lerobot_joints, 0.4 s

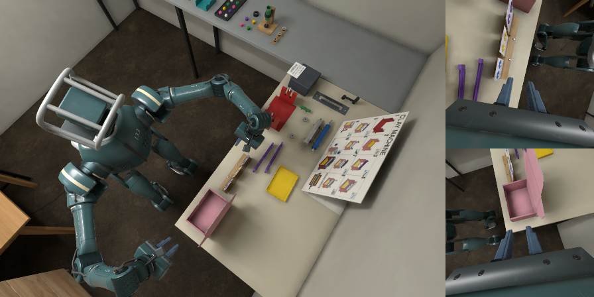R joints 88 40 -47 81 -75 107 -37, 498 -182 1071, 4 53 -84, 100 -5 2, 26. L joints 94 49 -70 76 -71 115 -53, 479 289 986, -21 -28 -94, -98 1 21, 28. Torso joints 268. Base. Camera 664 -12 1949, -24 24 -94, 81 58 -6
{"right_j1.pos": 88.4, "right_j2.pos": 39.8, "right_j3.pos": -46.6, "right_j4.pos": 81.4, "right_j5.pos": -74.8, "right_j6.pos": 106.9, "right_j7.pos": -37.3, "right_grip.pos": 24, "left_j1.pos": 94.0, "left_j2.pos": 49.2, "left_j3.pos": -69.9, "left_j4.pos": 75.7, "left_j5.pos": -71.1, "left_j6.pos": 115.2, "left_j7.pos": -53.4, "left_grip.pos": 26, "t1.pos": 267.6, "forward.pos": 0.0, "left.pos": 0.0, "turn_left.pos": 0.0}

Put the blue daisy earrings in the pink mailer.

{"right_j1.pos": 100.4, "right_j2.pos": 29.1, "right_j3.pos": -66.1, "right_j4.pos": 58.6, "right_j5.pos": -73.7, "right_j6.pos": 105.0, "right_j7.pos": -51.1, "right_grip.pos": 24, "left_j1.pos": 94.0, "left_j2.pos": 49.3, "left_j3.pos": -69.8, "left_j4.pos": 75.9, "left_j5.pos": -71.1, "left_j6.pos": 115.2, "left_j7.pos": -53.2, "left_grip.pos": 26, "t1.pos": 265.8, "forward.pos": -0.1, "left.pos": 0.1, "turn_left.pos": 0.0}
